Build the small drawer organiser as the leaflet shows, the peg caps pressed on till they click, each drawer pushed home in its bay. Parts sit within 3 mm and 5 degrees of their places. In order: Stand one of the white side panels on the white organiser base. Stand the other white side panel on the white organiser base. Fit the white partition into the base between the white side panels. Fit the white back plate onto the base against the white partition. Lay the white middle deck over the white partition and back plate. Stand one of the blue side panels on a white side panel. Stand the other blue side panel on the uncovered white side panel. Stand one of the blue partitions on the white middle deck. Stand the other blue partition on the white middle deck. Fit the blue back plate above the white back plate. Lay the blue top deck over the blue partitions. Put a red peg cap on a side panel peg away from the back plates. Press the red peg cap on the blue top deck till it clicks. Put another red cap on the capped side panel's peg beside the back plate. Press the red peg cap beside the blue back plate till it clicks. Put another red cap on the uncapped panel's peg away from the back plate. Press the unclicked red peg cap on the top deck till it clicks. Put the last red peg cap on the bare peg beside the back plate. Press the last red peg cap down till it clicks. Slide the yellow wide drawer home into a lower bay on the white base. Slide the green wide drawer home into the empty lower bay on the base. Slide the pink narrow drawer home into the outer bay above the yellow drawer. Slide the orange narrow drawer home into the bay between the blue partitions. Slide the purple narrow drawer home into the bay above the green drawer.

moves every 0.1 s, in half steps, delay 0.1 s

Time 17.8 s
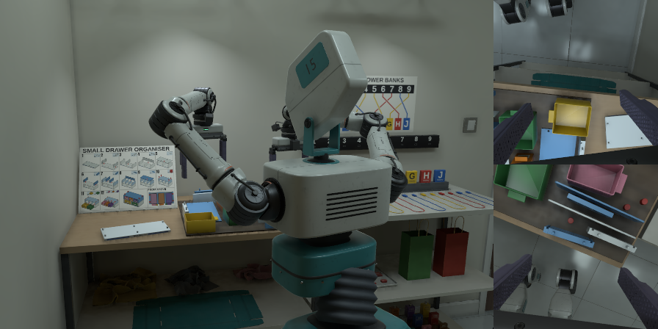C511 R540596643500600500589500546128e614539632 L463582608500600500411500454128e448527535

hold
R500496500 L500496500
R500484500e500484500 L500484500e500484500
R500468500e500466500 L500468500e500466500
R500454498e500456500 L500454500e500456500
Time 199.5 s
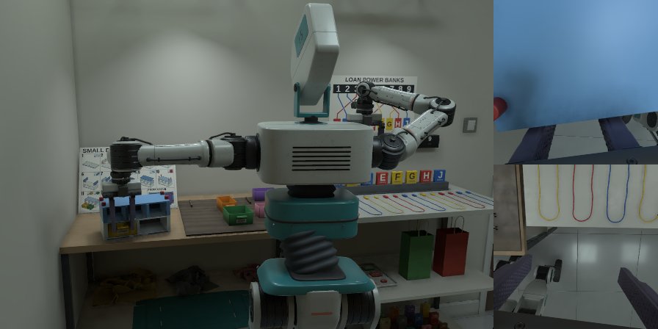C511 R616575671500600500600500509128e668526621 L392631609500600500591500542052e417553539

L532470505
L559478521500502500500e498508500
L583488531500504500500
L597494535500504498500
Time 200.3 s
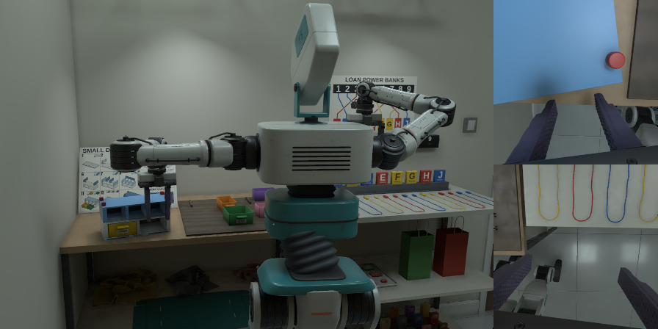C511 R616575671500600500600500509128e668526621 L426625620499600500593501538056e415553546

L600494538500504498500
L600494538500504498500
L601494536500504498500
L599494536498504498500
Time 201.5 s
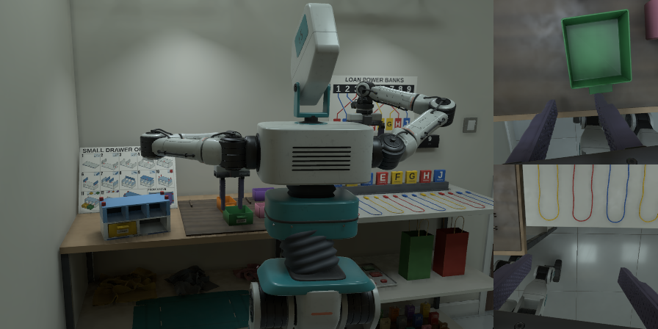C511 R616575671500600500600500509128e668526621 L491621644499600500595501530056e425555609

L540516515
L517514506
hold
hold
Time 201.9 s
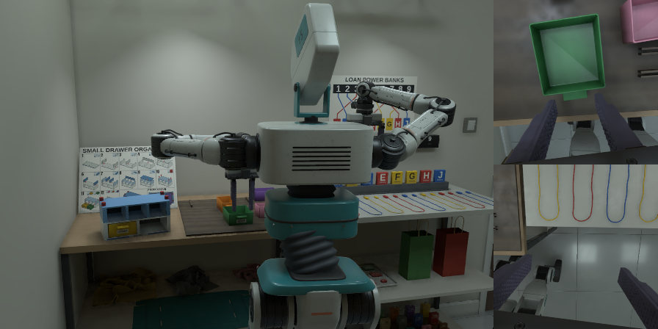C511 R616575671500600500600500509128e668526621 L497624646500600500596500529056e429556614

hold
L498510498e498498498
L498524498500502500500e498504498
L500532500e500508500
L500536500e502516500
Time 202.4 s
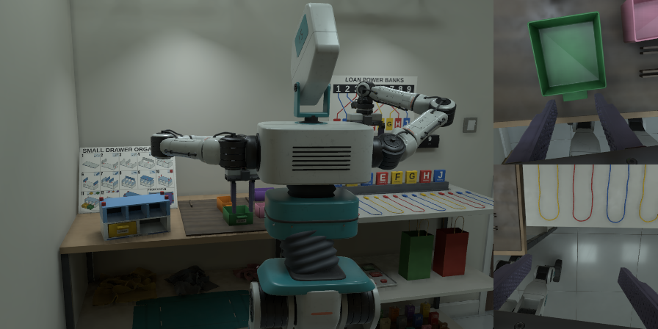C511 R616575671500600500600500509128e668526620 L497627645500600500596500528056e428557614

L500534500e502518500
L500526500e502512500
L500514500502500500500
L500504500
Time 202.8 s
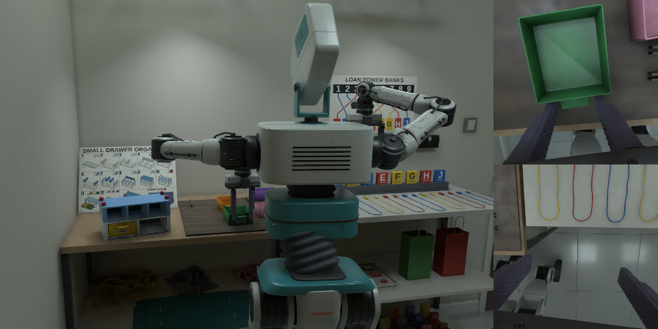C511 R616575671500600500600500509128e668526620 L497633645500600500596500528056e429560614

hold
L500500500500500500460
L500500500500500500460
L500500500500500500460
hold
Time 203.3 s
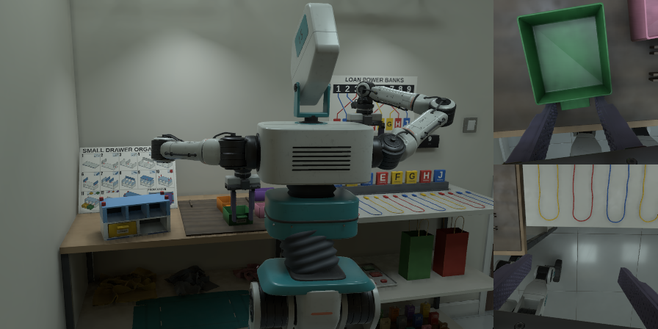C511 R616575671500600500600500509128e668526620 L497634645500600500596500528056e429560614

L500500500500500500460
L500500500500500500490
L500498500500500500490
L500484500500500500490
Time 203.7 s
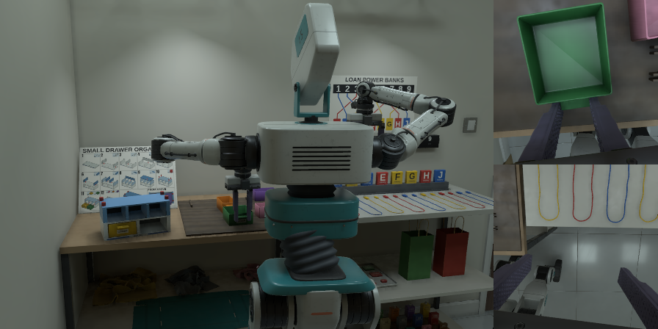C511 R616575671500600500600500509128e668526620 L497634645500600500596500528039e429560614

L500464500
L498438500
L496416499
L492402498
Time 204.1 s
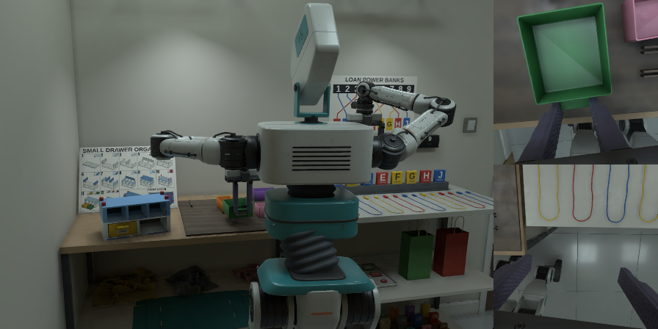C511 R616575671500600500600500509128e668526620 L496621645500600501596500528039e428555613

L485402495
L470416489
L452436483e474474458
L432462475502500500500e460486430
